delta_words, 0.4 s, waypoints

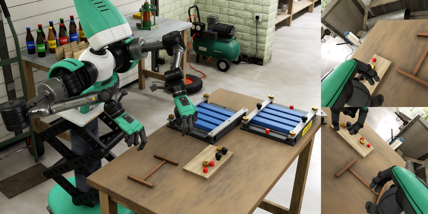R -101 835 1326, 1 100 1, 90 0 -44, 28, tips 15 25 124, 23 69 126, 6 68 125, -10 41 66, -21 39 59. L 84 826 1421, -1 100 1, -46 -2 89, 28, tips 15 -25 125, 24 -68 125, 6 -68 125, -10 -40 66, -22 -39 59. Base. Camera 940, 0 45 89, 100 0 0

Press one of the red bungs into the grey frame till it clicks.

R right 1 up 1 close 1t500501501i500500500m500501501r500499500l500500500 L left 14 down 11 near 48 cw 1 open 1t500500500i500500500m500500500r500500500l500500500 B500500500
